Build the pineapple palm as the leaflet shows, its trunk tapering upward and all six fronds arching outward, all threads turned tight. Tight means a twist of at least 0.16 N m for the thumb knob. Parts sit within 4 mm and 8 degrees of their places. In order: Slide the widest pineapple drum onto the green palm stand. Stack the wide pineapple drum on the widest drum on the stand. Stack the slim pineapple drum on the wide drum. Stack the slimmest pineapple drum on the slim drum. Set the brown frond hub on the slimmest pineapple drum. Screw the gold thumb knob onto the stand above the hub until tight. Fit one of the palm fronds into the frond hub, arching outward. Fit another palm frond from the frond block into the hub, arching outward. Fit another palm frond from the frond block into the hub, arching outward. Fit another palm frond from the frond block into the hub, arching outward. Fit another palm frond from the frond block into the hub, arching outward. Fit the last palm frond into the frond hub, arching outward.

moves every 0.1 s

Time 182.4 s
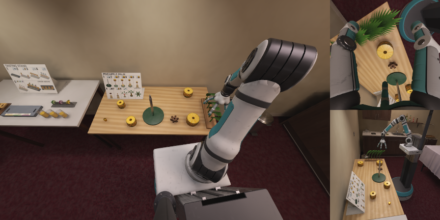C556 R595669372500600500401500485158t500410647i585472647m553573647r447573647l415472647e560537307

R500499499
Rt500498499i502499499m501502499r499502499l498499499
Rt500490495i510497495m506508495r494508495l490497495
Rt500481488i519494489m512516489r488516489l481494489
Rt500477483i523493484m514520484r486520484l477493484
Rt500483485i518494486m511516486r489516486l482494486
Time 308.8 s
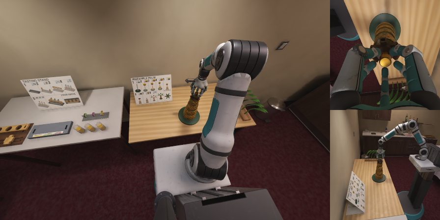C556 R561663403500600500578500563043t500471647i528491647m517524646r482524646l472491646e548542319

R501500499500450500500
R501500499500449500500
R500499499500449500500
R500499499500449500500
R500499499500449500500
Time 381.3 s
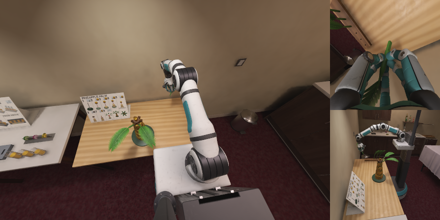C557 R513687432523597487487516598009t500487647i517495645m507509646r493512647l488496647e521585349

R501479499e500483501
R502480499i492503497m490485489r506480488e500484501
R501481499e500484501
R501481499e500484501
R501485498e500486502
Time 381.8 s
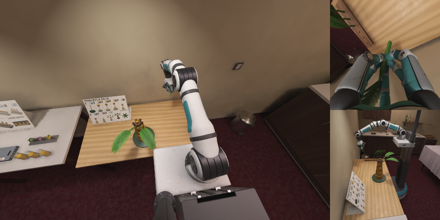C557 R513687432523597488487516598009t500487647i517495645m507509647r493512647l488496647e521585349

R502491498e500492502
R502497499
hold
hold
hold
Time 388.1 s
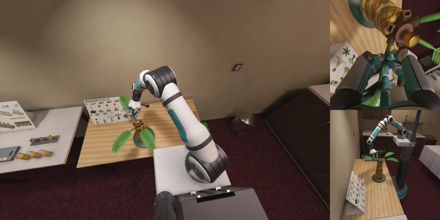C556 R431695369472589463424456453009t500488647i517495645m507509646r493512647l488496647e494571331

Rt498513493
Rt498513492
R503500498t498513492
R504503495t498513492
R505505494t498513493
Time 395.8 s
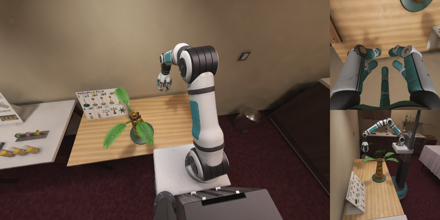C557 R496661414493600499442497582039t500472647i526492646m516522647r484522647l475492647e524550327

R534503498499520495500
R541505498499524494500
R543506499499525494500
R544508499499526494500
R545510497499526493500
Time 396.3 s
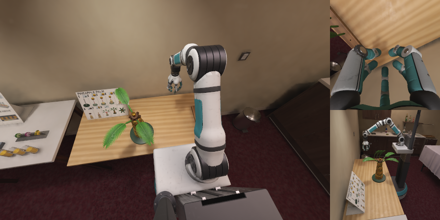C557 R519665414504600498485503599039t500472647i526492646m516522647r484522647l475492647e530550328

R545511497499525493500
R545512497499525493500
R544513496500525493500
R543515495500525493500
R543517493500526493500
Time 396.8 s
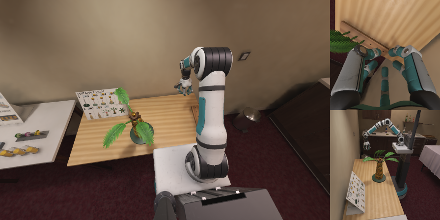C557 R543673412514599492533503594039t500472647i526492646m516522647r484522647l475492647e537553332

R542520493500525492500
R540522492500525492500
R538524490500525491500
R536527489500525491500
R532532488501524490500
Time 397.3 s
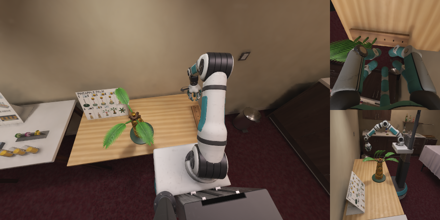C557 R564687407523596482574495568039t500472647i526492646m516522647r484522647l475492647e544561339

R529535486501524489500
R523540485501523489500
R518543485500521488500
R512541487499515489500
R507536490498509491500
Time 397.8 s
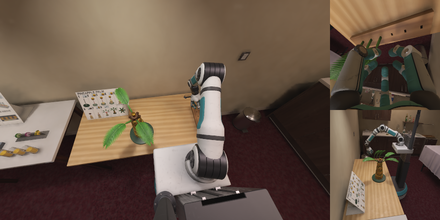C557 R575709400534589471590478537039t500472647i526492646m516522647r484522647l475492647e547576348

R504533491496504492500
R503531492495501492500
R503525494496500494500
R502517496497499496500
R501508497
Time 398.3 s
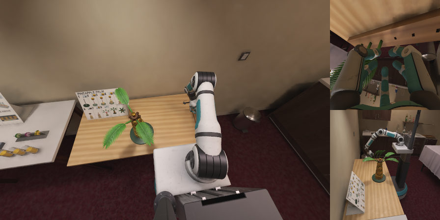C557 R576723396543582464588470537039t500472647i526492646m516522647r484522647l475492647e545592354

R501502499500500499500
hold
hold
R500499499
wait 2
R499500499
hold
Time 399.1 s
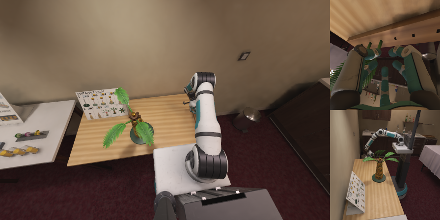C557 R576723397544582464588470537039t500472647i526492646m516522647r484522647l475492647e545593354

hold
hold
R504507495497500498500
R508516490495500495500
R509521487494500493500
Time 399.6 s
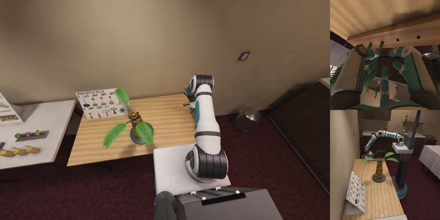C557 R579728394548578460586467539039t500472647i526492646m516522647r484522647l475492647e545598355

R509520487494500493500
R509517487496500495500
R510514487498500497500
R509511487
R509510487
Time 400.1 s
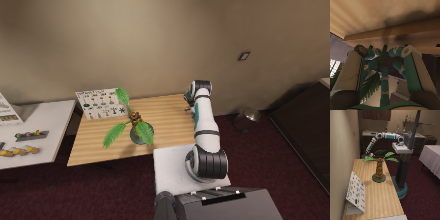C557 R584737387553572455584464541039t500472647i526492646m516522647r484522647l475492647e546608356

R508508488
R508507489
R505504493
hold
hold
Rt500502500i499500500m499499500r501498500l502501500
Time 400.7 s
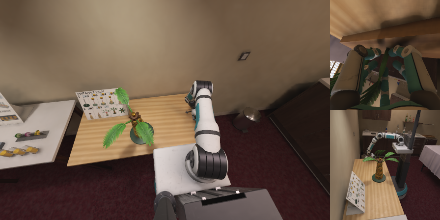C557 R586739384553572455584464541039t500473647i526492646m516522647r484522647l475492647e548608356

Rt500506500i496501500m497496500r503495500l505502500
hold
Rt500506500i496502500m497496500r504495500l505502500
Rt500506500i496502501m497496500r504495500l505502500
Rt500506500i496502500m497496500r504495499l505502500
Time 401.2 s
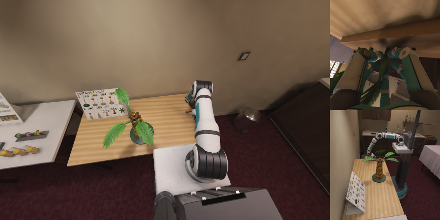C557 R586739384553572455584464541024t500481647i521493647m512517647r489517647l481494647e548608356

Rt500506500i495501500m497496500r504494499l506502500
Rt500506499i499500499m497495499r503494499l506502499
Rm497495500r503495500l506502500
Rt500500499m497496500r500499499l502500499
Rm497496500r499500499
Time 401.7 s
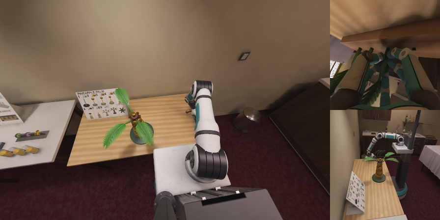C557 R586739384552572455584464541013t500485647i520494647m508511647r492513647l486495647e548608356

Rm496496500l500500499
Rm496495500
Rt500507497i492503496m495493495r505492495l510503495
Rt500513493i484506491m490486488r511484490l518506489
Rt500518490i477508486m486481482r514480485l525508483
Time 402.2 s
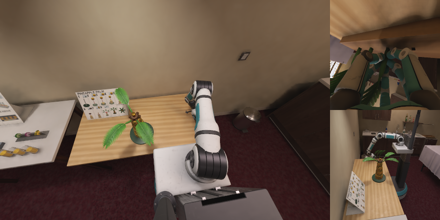C557 R586739384553572455584464540009t500486646i519494646m506508647r493512646l487496646e548608356

Ri477507486l523508484
Rt500516490
Rm486481483r511481486
Ri479506487
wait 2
R500499499
R498498500
R498496501
R498493501
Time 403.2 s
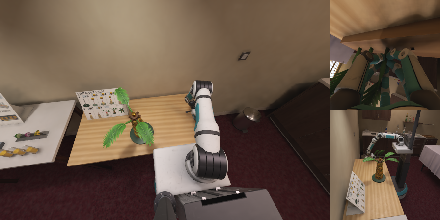C557 R586739384553572455584464540009t500487646i517495645m506508647r493512646l488496646e548608356

R498486501i481505489r510481486l523506484
R499479501
R500474500
R500472499499499501500
R498471498497497503500
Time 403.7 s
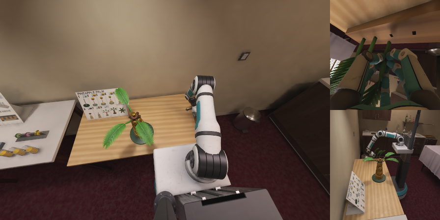C557 R585728384553572455584465541009t500487646i516495644m506508646r493512646l487496646e547598355

R494468498494495506500
R487462499491491512500
R480457501489487517500
R473457504490484519500i482505490m486481482r509480486l523507484
R468459506491483520500
